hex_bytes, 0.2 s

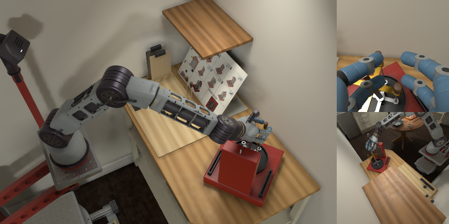R 308 1107 828, 70 58 42, 52 -1 -85, 22, tips 18 -20 147, 18 19 147, -18 19 147, -18 -19 147. Base. Camera 1421, -4 77 64, 100 5 0

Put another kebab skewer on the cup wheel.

8136A677B8558027C2C1780080080080080C800800800800800800800800800800
